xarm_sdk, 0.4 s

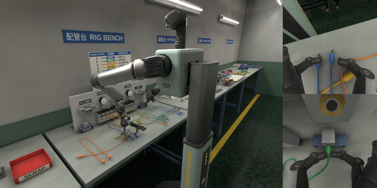R 594 -266 56, 63 4 -78, 6 -100 0, 7, tips 0 -16 130, 23 103 128, 0 9 131, -23 103 128. L 266 227 26, -68 9 -73, 30 94 -17, 36, tips 0 28 129, 23 -103 129, 0 -26 130, -23 -102 129. Base. Camera -453 863 637, 67 -68 -29, -72 -70 -2
right.set_servo_cartesian([594.2, -265.8, 55.8, -179.7, -39.1, 3.0])
right.set_gripper_position(48)
right.move_thumb(0.0, -15.9, 129.8)
right.move_index(23.0, 103.2, 127.8)
right.move_middle(0.0, 8.9, 131.1)
right.move_ring(-23.0, 103.4, 128.3)
left.set_servo_cartesian([265.7, 227.1, 26.0, -167.2, -41.4, 153.6])
left.set_gripper_position(244)
left.move_thumb(0.0, 27.7, 129.0)
left.move_index(23.0, -103.1, 128.5)
left.move_middle(0.0, -26.2, 130.5)
left.move_ring(-23.0, -102.4, 129.2)
base.move(0.0, 0.0, 0.0)

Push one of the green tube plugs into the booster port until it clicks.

right.set_servo_cartesian([598.4, -265.1, 56.9, -179.5, -39.4, 2.9])
right.set_gripper_position(0)
right.move_thumb(0.0, -2.9, 121.7)
right.move_index(23.0, 103.3, 127.7)
right.move_middle(0.0, -12.1, 116.1)
right.move_ring(-23.0, 103.2, 128.4)
left.set_servo_cartesian([266.4, 228.7, 25.2, -167.2, -41.4, 153.6])
left.set_gripper_position(232)
left.move_thumb(0.0, 26.7, 129.0)
left.move_index(23.0, -103.2, 128.3)
left.move_middle(0.0, -24.2, 130.5)
left.move_ring(-23.0, -102.0, 129.7)
base.move(0.1, 0.0, 0.0)
